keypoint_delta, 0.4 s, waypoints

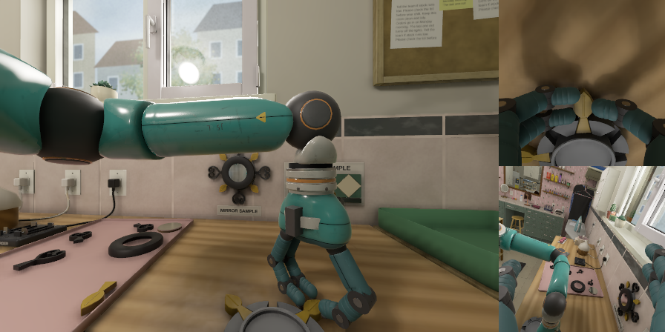R 239 -324 209, -99 7 16, 13 -32 94, 126, tips 0 -75 146, 12 74 147, -12 74 147. L 81 178 220, 3 100 0, 61 -1 -79, 12, tips 0 18 130, 12 -10 130, -12 -13 131. Base. Head 6 0. Camera 1039, 0 0 100, 100 0 0

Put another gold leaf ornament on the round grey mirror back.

R500500500 L500499500507499491493499509t500507500i500491500m500493500 B500500500
